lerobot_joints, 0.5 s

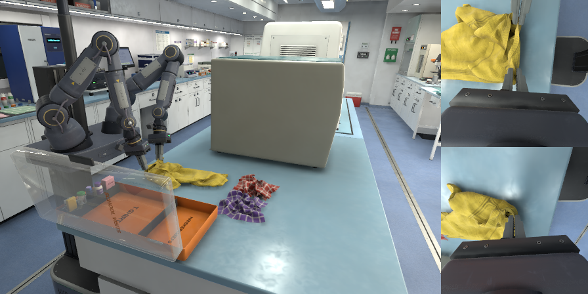R joints -53 57 -23 130 -21 -7 148, 329 -5 55, 22 15 -96, -98 1 -22, 2. L joints 19 44 12 138 6 -12 -111, 329 112 55, 20 -42 -88, -98 0 -22, 7. Torso joints 595. Base. Camera 1077 -946 579, -35 87 -34, 93 38 2
{"right_j1.pos": -52.7, "right_j2.pos": 56.6, "right_j3.pos": -23.1, "right_j4.pos": 129.6, "right_j5.pos": -21.1, "right_j6.pos": -7.5, "right_j7.pos": 148.3, "right_grip.pos": 2, "left_j1.pos": 18.6, "left_j2.pos": 44.4, "left_j3.pos": 12.2, "left_j4.pos": 137.9, "left_j5.pos": 5.6, "left_j6.pos": -12.1, "left_j7.pos": -111.0, "left_grip.pos": 6, "t1.pos": 595.5, "forward.pos": 0.0, "left.pos": 0.0, "turn_left.pos": 0.0}

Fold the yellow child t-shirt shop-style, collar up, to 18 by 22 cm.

{"right_j1.pos": -50.5, "right_j2.pos": 61.4, "right_j3.pos": -20.9, "right_j4.pos": 129.5, "right_j5.pos": -18.5, "right_j6.pos": -10.6, "right_j7.pos": 146.4, "right_grip.pos": 2, "left_j1.pos": 20.2, "left_j2.pos": 50.3, "left_j3.pos": 10.8, "left_j4.pos": 137.4, "left_j5.pos": 4.0, "left_j6.pos": -15.2, "left_j7.pos": -111.7, "left_grip.pos": 7, "t1.pos": 596.3, "forward.pos": 0.1, "left.pos": 0.0, "turn_left.pos": 0.0}
